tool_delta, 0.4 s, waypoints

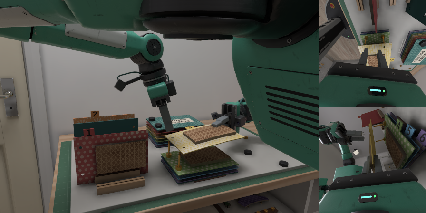R 182 247 677, -69 7 -72, 8 100 1, 11. L 28 209 595, 31 95 2, -4 0 100, 28. Base. Camera 1211, 1 26 97, 100 -2 0

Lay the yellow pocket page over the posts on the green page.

R503514512500502500497 L500500500 B500500500
